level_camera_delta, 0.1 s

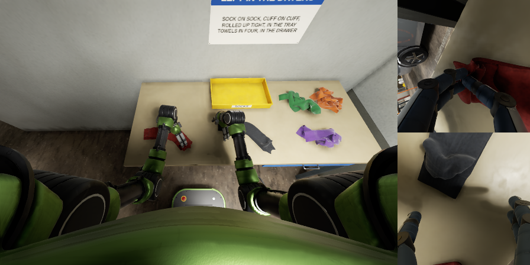R 131 796 427, 0 100 0, 51 0 -86, 126, tips 0 -75 145, 12 74 147, -12 74 147. L -92 805 329, 40 73 -55, -43 68 59, 0, tips 0 6 145, 12 -3 147, -12 -4 147. Base. Head 0 63. Camera 1674, 0 89 45, 100 0 0

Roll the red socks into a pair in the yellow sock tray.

R500500500t500500500i500500500m500500500 L491506513489500492500t500476486i500520489m500519490 B500500500 E500500
